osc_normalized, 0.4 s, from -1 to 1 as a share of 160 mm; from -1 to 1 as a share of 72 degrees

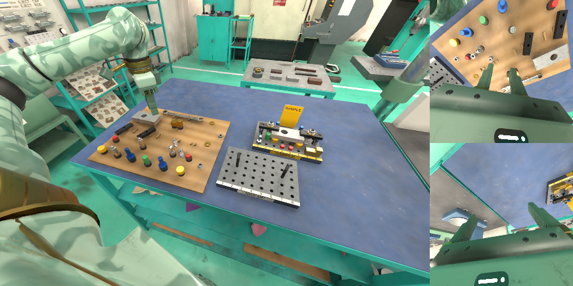R 532 -305 1059, 48 0 -88, 0 100 0, 110. L 422 458 1038, -1 -1 -100, 46 89 -1, 34. Base. Camera 155 44 1323, 59 38 -71, 54 -84 0

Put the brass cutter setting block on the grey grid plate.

[0.000, 0.000, 0.000, 0.000, 0.000, 0.000, -1.00, 0.418, 0.073, -0.328, 0.002, -0.003, -0.388, 0.37, 0.000, 0.000, 0.000]
